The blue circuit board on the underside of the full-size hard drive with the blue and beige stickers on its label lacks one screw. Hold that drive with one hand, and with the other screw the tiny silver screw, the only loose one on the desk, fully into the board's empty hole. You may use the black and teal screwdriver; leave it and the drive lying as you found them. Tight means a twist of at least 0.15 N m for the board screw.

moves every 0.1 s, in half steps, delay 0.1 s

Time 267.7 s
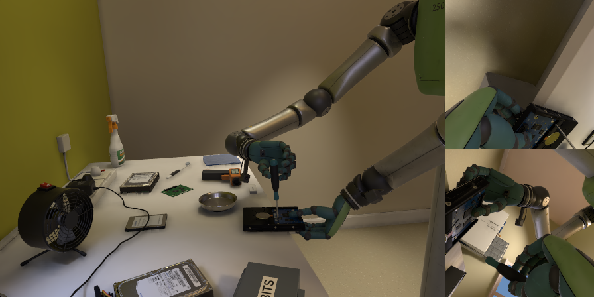C514 R528558421488508401599498487013t514530626i521558625m504558624r488566622l473570609e577527509 L540592425404506529500402518010t516470626i522444624m505446622r488447620l472438609e605510360

R501500498500506500500 Lt500478493
R502500501500512500500
R503500503500514500500
R504500502500514500500
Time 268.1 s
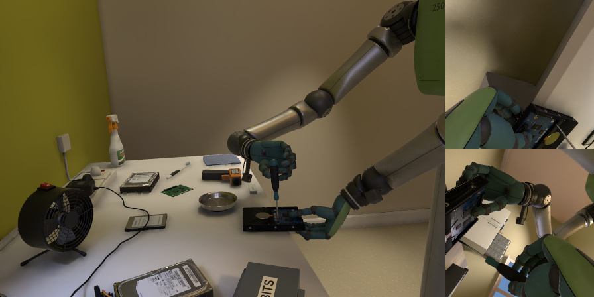C514 R528558421483508402599498483013t514530626i521558625m504558624r488566622l473570609e579529511 L540592425404506529500402518010t516470626i522444624m505446622r488447620l472438609e605510360

R504502500500514500500
R504500502500514500500e516512529
R504500502500514500500
R504502500500512500500
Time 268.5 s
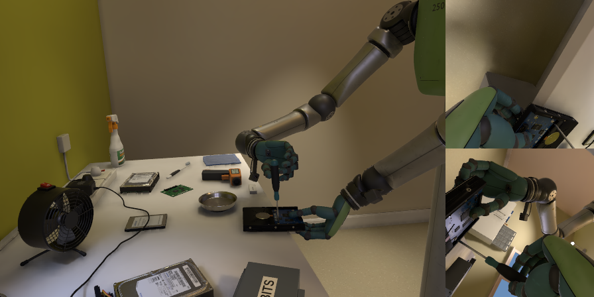C514 R528558421473509404596498472013t514530626i521558625m504558624r488566622l473570609e584533518 L540592425404506529500402518010t516470626i522444624m505446621r488447620l472438609e605510360

R503502499500508500500
R500500500
hold
Li499509496
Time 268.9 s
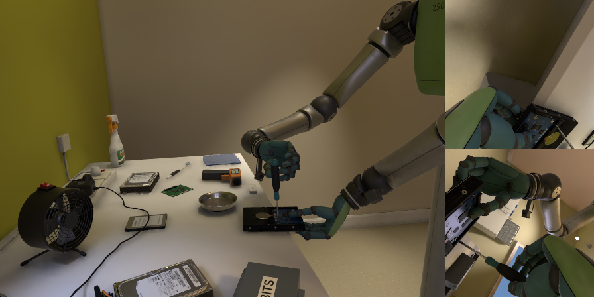C514 R529558421467509406594499466013t514530626i521558625m504558624r488566622l473570609e586534521 L540592425404506529500402518010t516470626i522444624m505446621r488447620l472438609e605510360

hold
R501504498498504499500
R503506499498508499500
R504508500500510500500
R504508502502516501500 Lm500505497
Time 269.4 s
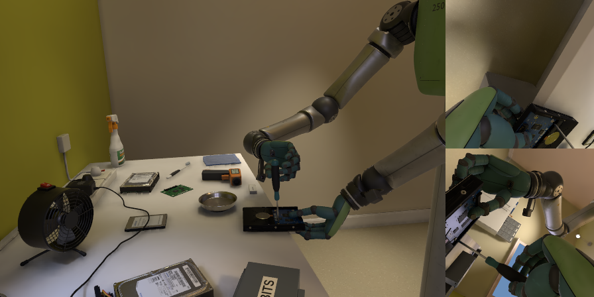C514 R529558421463508407593498463013t513530626i521558624m504558624r488566622l473570609e588535521 L540592425404506529500402518010t516470626i522443624m505446622r488447620l472438609e605510360

R506508500503528499500
R509508499501538498500
R510508496500544500500
R510508496502546501500
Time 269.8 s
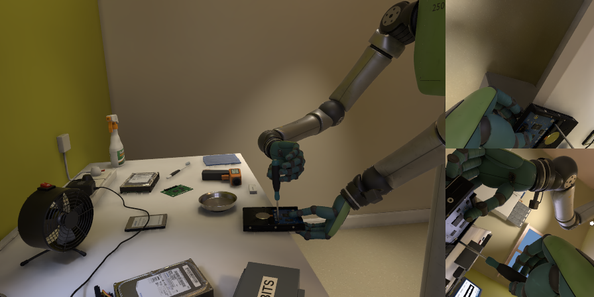C514 R529558421443508418582498443013t513530626i521558624m503558624r488566622l473570609e596539527 L540592425404506529500402518010t516470626i522443624m504446621r488447620l472438609e605510360

R512508497502546501500
R510508496500548500500
R511508494500548500500
R512506492502546501500
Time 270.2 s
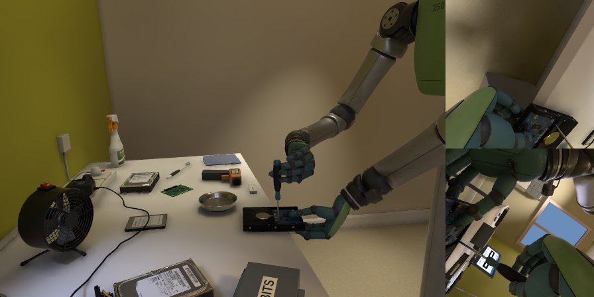C514 R530558421418508443557498418013t513530626i521558624m503558624r488566622l473570609e607544531 L540592425404506529500402519010t516470626i522443624m504446621r488447620l472438609e605510360

R510504491500546500500e456470523
R507506494500546500500e449472507
R507506494502544501500e478496480
R508506492503542499500e506516459
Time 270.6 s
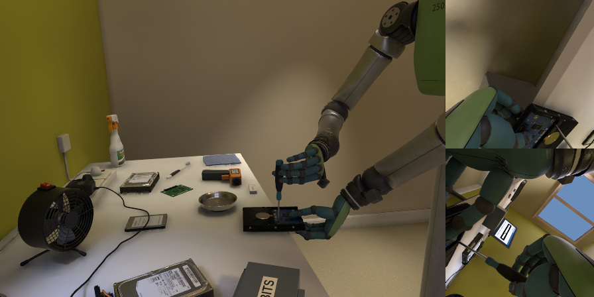C514 R532558420404508474526498404013t513530626i521558624m504558624r488566622l473570609e602540534 L540592425404506529500402519010t516470626i522443624m504446621r488447620l472438609e605510360

R507506494501532498500e514520461
R504506495500522500500
hold
R500506500501504498500
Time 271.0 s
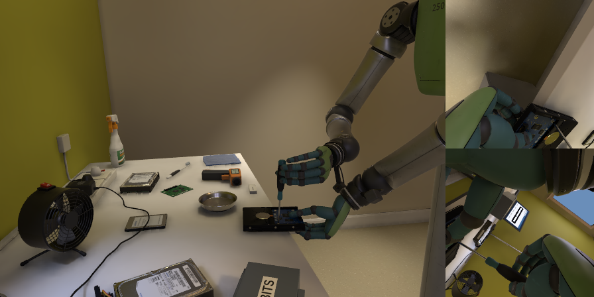C514 R532558419400508494506498400013t513530626i521558624m504558623r488566622l473570609e604544527 L540592425404506529500402519010t516470626i522443624m504446621r488447620l472438609e605510360

hold
hold
R500504504502490501500
R499500508502480501500
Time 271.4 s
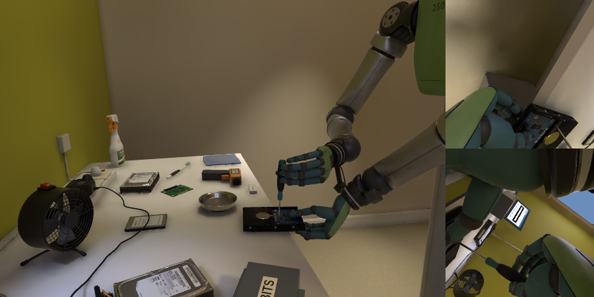C514 R533558419401508494506498400013t513530626i521558624m504558623r488566622l473570609e604544526 L540592425404506529500402518010t516470626i522443624m504446621r488447620l472438609e605510360

R497500507501480498500
R497500503501482498500
R496500505500476500500
R492500508498470499500
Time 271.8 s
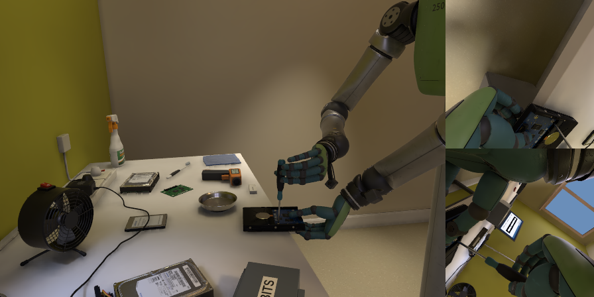C514 R532558420403509478522498402013t514530626i521558624m504558623r488566622l473570609e601541532 L540592425404506529500402518010t516470626i522443624m504446621r488447620l472438609e605510360

R492498508498464499500
R494500504500462500500
R492504508503462499500
R492504508501462498500
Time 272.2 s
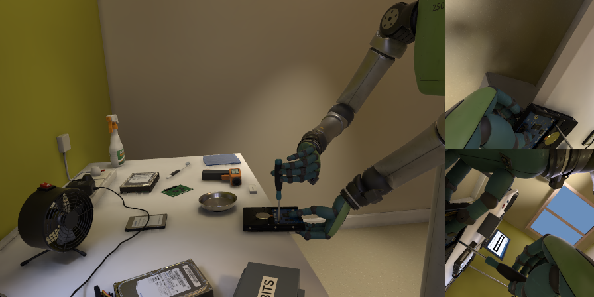C514 R531558421412508453547498412013t514530626i521558624m504558623r488566622l473570609e607543534 L540592425404506529500402518010t516470626i522443624m504446621r488447620l472438609e605510360

R491502507500460500500
R491500505500462500500
R491500505500462500500
R491500505500462500500 Li499509497
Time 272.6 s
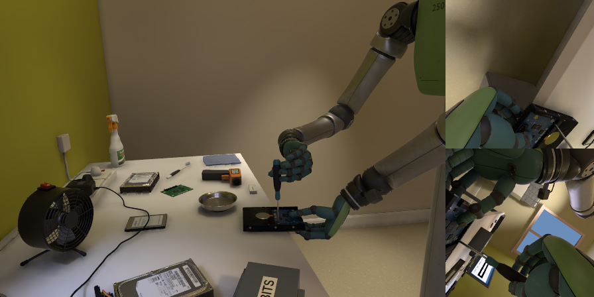C514 R530558421430509430571499429013t514530626i521558624m504558623r488566622l473570609e606544531 L540592425404506529500402519010t516470626i522443624m504446621r488447620l472438609e605510360

R490500502500462500500
R490502502501460498500
R490502502501460498500
R491502501500462500500
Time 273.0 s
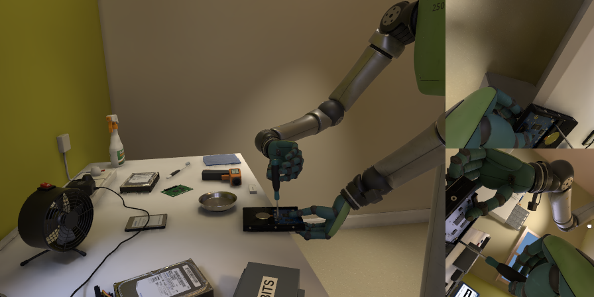C514 R529558422453508412588498453013t514530626i521558624m504558623r488566622l473570609e595539526 L540592425404506529500402519010t516470626i522443624m504446621r488447620l472438609e605510360

R490502498500462500500
R490502498502462501500
R490502498502464501500
R490502498501466498500
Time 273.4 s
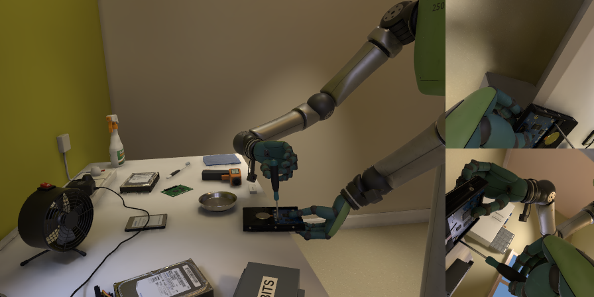C514 R528558421480508402598499480013t514530626i521558624m504558623r488566622l473570609e582531515 L540592425404506529500402519010t516470626i522443624m504446621r488447620l472438609e605510360

R493500497501474498500
R494500498502484501500
R498500499502492501500
hold
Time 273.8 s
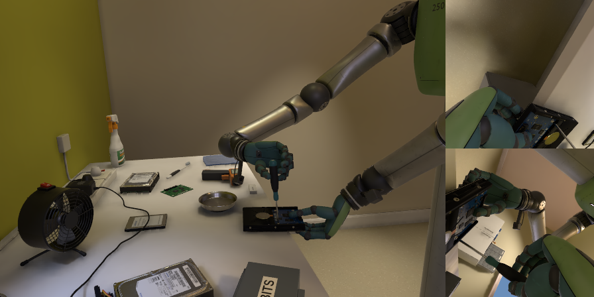C514 R527558421497508400600498497013t514530626i521558625m504558623r488566622l473570609e573522501 L540592425404506529500402519010t516470626i522443624m504446621r488447620l472438609e605510360

hold
hold
hold
Re494492504
R497500501e488486508
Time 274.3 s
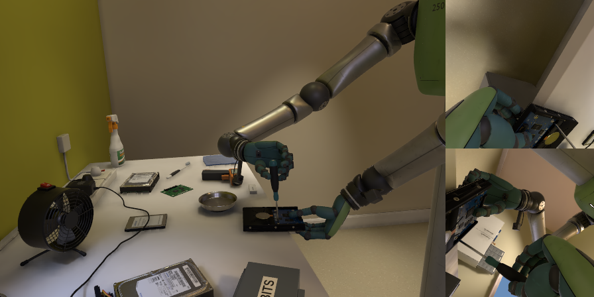C514 R527558421498508400600498498013t514530626i521558625m504558623r488566622l473570609e572521500 L540592425404506529500402518010t516470626i522443624m504446621r488447620l472438609e605510360

Re488484508
hold
Re491486507
R500500500501500503500
